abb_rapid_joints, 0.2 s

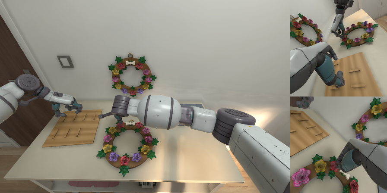R joints 87 18 -84 98 32 -75 66, 702 158 78, 1 -1 -100, 96 29 0, 0, tips 19 50 152, 25 62 154, 9 55 83. L joints 68 65 -45 87 104 -72 -60, 694 441 142, 0 0 -100, -35 94 0, 31, tips 24 -23 135, 24 -93 136, 8 -55 93. Torso joints 491. Base. Head 0 38. Camera 196 2 669, 79 0 -62, 0 -100 0
T_ROB_R: MoveAbsJ [86.5,17.7,-84.2,98.2,32.4,-75.0,66.0], vmax, fine, tool0;
T_ROB_R: g_MoveTo 0.0;
T_ROB_R: Set_thumb [18.8,50.0,152.5];
T_ROB_R: Set_index [25.5,61.8,154.2];
T_ROB_R: Set_middle [8.6,54.6,82.9];
T_ROB_L: MoveAbsJ [67.6,64.5,-45.4,86.5,103.7,-72.0,-59.6], vmax, fine, tool0;
T_ROB_L: g_MoveTo 30.6;
T_ROB_L: Set_thumb [24.0,-23.0,135.4];
T_ROB_L: Set_index [24.3,-93.4,136.3];
T_ROB_L: Set_middle [8.0,-54.7,93.1];
Set_torso [491.2];
Set_base [0.0,0.0,0.0];
Set_head [0.0,38.1];

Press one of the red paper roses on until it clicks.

T_ROB_R: MoveAbsJ [85.4,17.6,-84.5,97.2,31.6,-73.3,65.4], vmax, fine, tool0;
T_ROB_R: Set_thumb [25.2,82.1,137.9];
T_ROB_R: Set_index [31.8,31.2,137.7];
T_ROB_R: Set_middle [8.6,54.5,80.2];
T_ROB_L: MoveAbsJ [67.6,64.4,-45.4,86.3,103.7,-72.1,-59.8], vmax, fine, tool0;
T_ROB_L: g_MoveTo 30.4;
T_ROB_L: Set_thumb [23.9,-22.8,135.4];
T_ROB_L: Set_index [24.4,-93.4,136.2];
T_ROB_L: Set_middle [8.0,-54.8,93.1];
Set_base [0.0,-0.2,0.0];
